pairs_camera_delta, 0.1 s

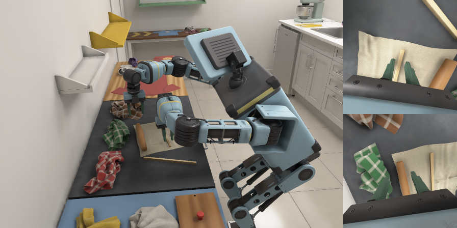R -191 -9 1515, 4 88 48, 97 -15 20, 58. L -15 124 1419, 6 92 39, -97 15 -21, 27. Base. Camera 1600, -4 -88 -46

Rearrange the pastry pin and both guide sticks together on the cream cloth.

R: position x=+0 y=+1 z=-1 | L: position x=-1 y=-11 z=-10 rotation rx=-0.1 ry=-1.9 rz=-0.7 grip=+2 | base forward=+0 left=+0 turn_left=+0.0
